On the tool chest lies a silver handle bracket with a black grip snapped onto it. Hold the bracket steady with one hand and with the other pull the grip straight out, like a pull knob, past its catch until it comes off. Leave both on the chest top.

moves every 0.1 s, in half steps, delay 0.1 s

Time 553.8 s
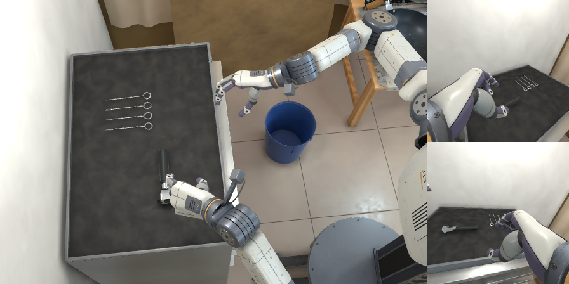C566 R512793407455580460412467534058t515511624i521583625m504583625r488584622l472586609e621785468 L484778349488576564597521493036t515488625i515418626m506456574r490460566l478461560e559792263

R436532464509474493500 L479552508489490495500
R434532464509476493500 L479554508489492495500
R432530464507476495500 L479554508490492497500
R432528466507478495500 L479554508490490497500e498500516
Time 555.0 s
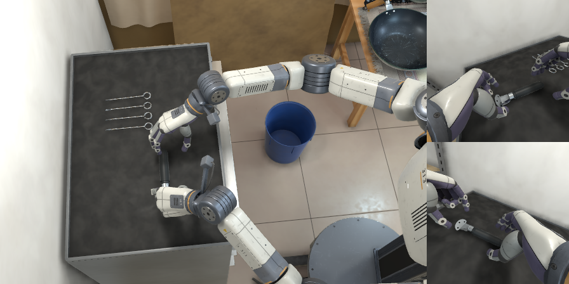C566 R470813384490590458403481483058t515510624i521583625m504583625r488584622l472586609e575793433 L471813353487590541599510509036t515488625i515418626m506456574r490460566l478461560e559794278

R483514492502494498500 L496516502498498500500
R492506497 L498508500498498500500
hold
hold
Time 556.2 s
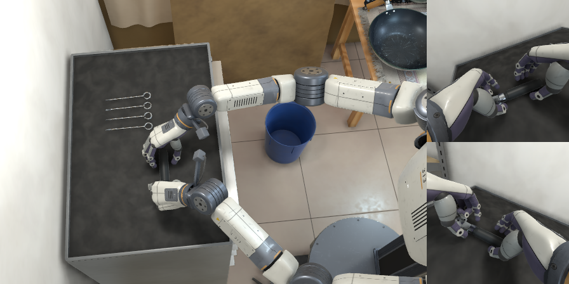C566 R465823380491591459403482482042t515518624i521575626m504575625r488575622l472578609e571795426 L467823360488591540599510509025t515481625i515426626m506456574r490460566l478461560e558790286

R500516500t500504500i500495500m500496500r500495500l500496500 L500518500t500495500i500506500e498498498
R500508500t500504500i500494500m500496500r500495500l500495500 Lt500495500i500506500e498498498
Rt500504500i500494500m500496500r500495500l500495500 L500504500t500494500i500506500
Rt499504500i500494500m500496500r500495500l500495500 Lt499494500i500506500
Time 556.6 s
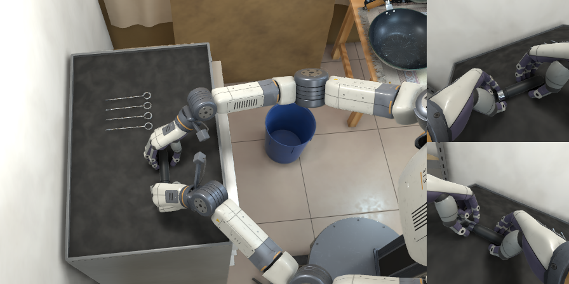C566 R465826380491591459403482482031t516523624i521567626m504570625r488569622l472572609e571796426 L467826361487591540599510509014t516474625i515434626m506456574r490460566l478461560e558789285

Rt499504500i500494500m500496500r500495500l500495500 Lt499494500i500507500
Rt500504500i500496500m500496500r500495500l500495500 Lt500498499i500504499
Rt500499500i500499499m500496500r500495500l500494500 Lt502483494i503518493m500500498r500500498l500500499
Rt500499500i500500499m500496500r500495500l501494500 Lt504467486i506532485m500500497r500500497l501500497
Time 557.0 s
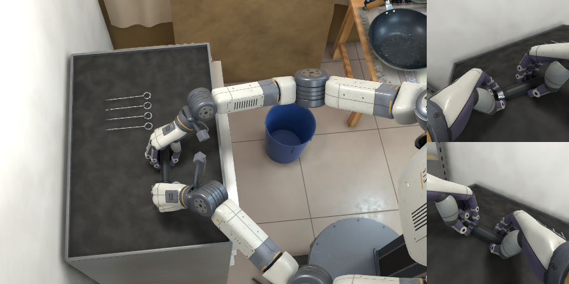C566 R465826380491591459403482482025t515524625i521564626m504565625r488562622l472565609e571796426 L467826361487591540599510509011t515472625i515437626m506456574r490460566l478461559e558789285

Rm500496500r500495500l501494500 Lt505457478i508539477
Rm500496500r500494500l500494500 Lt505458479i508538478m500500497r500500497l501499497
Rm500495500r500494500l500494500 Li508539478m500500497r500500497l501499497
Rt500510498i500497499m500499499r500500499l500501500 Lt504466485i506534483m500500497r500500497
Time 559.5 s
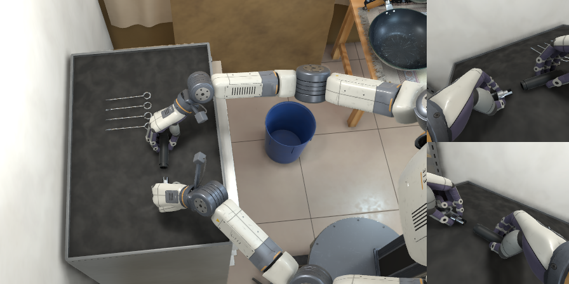C566 R464826394491591459403482482020t516527624i520563625m504561625r487558621l472559609e572794428 L467826360487591540599510509010t515471624i515437625m507455562r490456555l478458550e558789285

Rt499534486i500482493m501490495r501495498
Rt500537484i500480492m501489495
Rt500536485
Rt498529489i499485495m500491496r500496498
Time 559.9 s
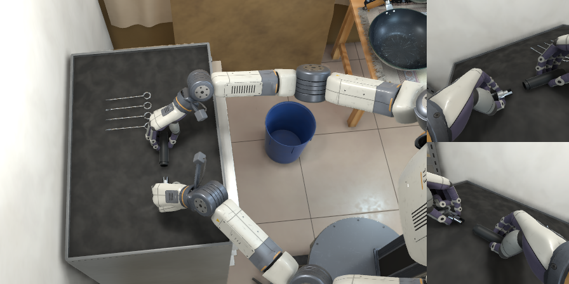C566 R464826395491591459403482482020t516527624i522563625m504561625r488558622l472559609e572794428 L467826361487591540599510509010t515471624i515437625m507455562r490456555l478458551e558790285

Rt499524492i498488496m500493497r500497499 Lt502485496i503515495
Rt499509498i499496499m500497499r500499500 Lt501495499i501505499
Rt501499500i501501500m500501500r500501500l500501500 Lt500501500i500499500
Rt501497500i501503500m500503500r500503500l500504500 Lt500503500i499497500
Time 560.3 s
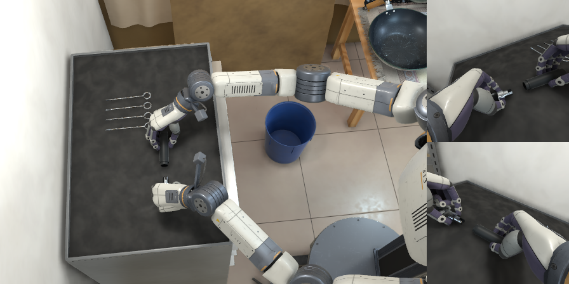C566 R464826395491591459403482482022t515526624i521563625m504561625r487558622l472559609e572794428 L467826361487591540599510509011t515472625i516437626m507455562r490456555l478458551e558789286

Rt500496500i501505500m500505500r500505500l500506500 Lt500505500i500495500
Rt499486499i500518500m500517500r499523500l500517500 Lt500516499i500483499m500502503r500500503l501501504
Ri499517500m500517500r500524499l500516500 Lt500515500i500483500m500501504r500501505l501501503
Rt499488500i499511500r501517499l500513500 Li500489500m500501508r500503507l501502506
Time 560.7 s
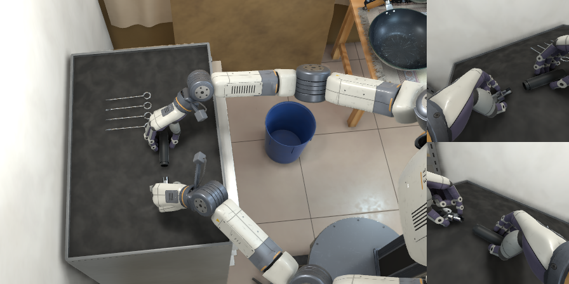C566 R464826394491591459403482482040t516518624i522575625m504572626r487572622l472571610e572794428 L467826361487591540599510509026t515481624i515426625m507456564r490456557l478459553e558789286

Rt499492500l500509499 Lt500506500m500501507r500502504l500500503
Rt498494500m500502500r500500501l500506500 Lm500500506r500503504l500500503
Rt498495500 Lm500500504r500502503l500500502
Lt499501500r500501503
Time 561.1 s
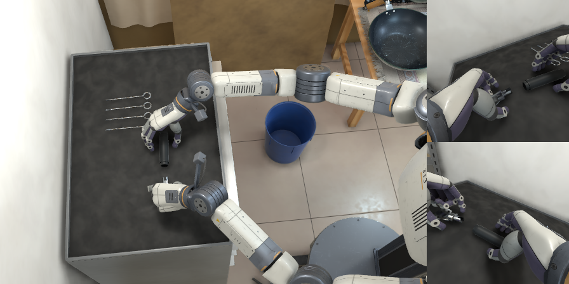C566 R464825394491591459403482482055t516512624i521581625m504581625r488583621l472583609e572794428 L467826360487591540599510509036t516489624i515419626m507457572r490460563l478460557e558789285

hold
Lr500499501l501500501
Rt498498500 L500500500
R500498500t497498501 L500496500t499500500r500500501
R500492500 L498490500l500501501e495486495
R500480502t498499501 L498478500t500499500e491476491
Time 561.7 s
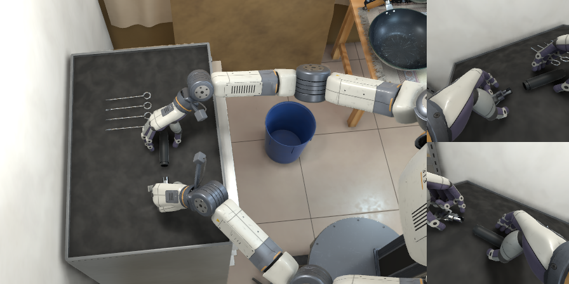C566 R464825394491591459403483482057t514510624i521581625m504581625r487582622l472584610e572794428 L467826360488591540599510509036t515489624i515419626m507457574r490460566l479460559e557788285

R500466504t500502500 L500466498e491476489
R503452506t502503500 L507454495e492480485
R509442511 L511444491t500499500e493480477
R516436516 L518436486e492478469
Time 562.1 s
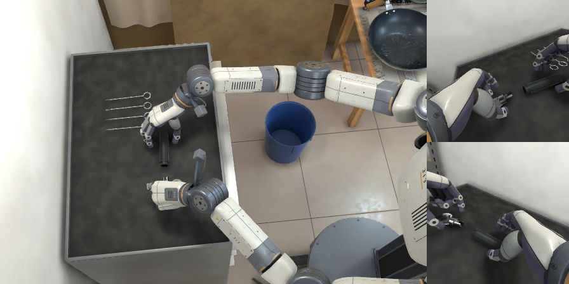C566 R464819395491591459403482482056t514510625i521581625m504581625r487582622l472584610e572791430 L467819360487591540599510509036t515489624i515419626m507457574r490460566l479461560e556785283

R522432519 L526432485
R530438520e520478539 L534438484
R534448520 L536448488
R530462516 L531462492
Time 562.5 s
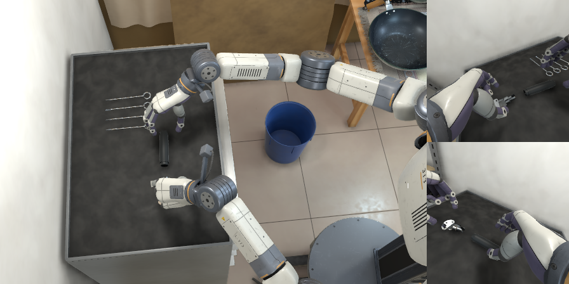C566 R469804399491591459403482482055t515511625i521581625m504581625r487582622l472584610e576786439 L473804356487591540599510509035t515488624i515419626m507457574r490460566l479461560e554780274

R521476510 L523478495
R509490505 L511490495
L502498498
hold
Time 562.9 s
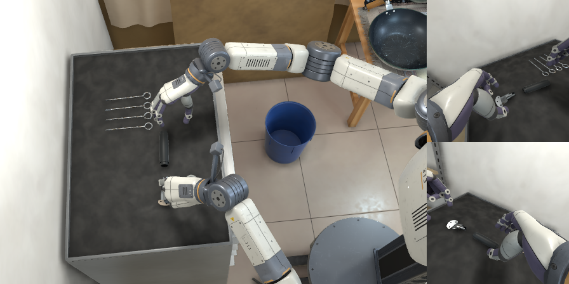C566 R473799402491591459403482482055t515511625i521581625m504581625r487582622l472584610e578785441 L478800355487591540599510509035t515488624i515419626m507457574r490460566l479461560e554780271

hold
hold
hold
L500500500
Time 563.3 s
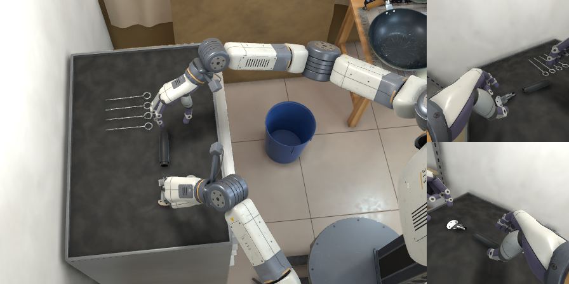C566 R473799401491591459403482482055t515511625i521581625m504581625r487582622l472584610e577785441 L478800355487591540599510509035t515488624i515419626m507457574r490460566l479461560e554780271

hold
hold
hold
hold
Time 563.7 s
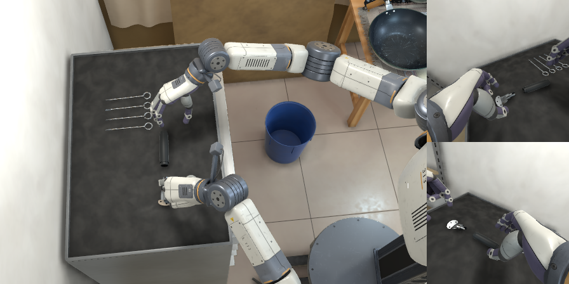C566 R473799401491591459403482482055t515511625i521581625m504581625r487582622l472584610e577785441 L478800355487591540599510509035t515488624i515419626m507457574r490460566l479461560e554780271

done
